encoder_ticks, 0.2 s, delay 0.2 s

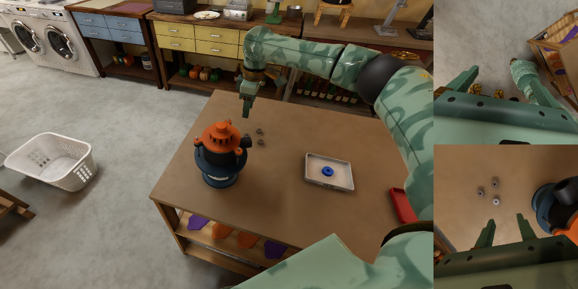R joints 89 45 -88 73 120 -105 14, 560 -331 172, 1 0 -100, -73 68 0, 46. L joints 131 71 -107 104 154 -132 81, 404 402 358, 0 0 -100, 0 -100 0, 110. Torso joints 388. Base. Head -23 48. Camera 122 -31 573, 61 -26 -74, -39 -92 0
3064,2559,1048,2876,3413,854,2206,46,3541,2860,833,3231,3801,544,2974,110,388,0,0,2048,1787,2595

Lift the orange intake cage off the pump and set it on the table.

3163,2568,1052,3064,3544,726,2232,46,3541,2860,833,3231,3801,544,2974,110,388,0,0,2048,1787,2595
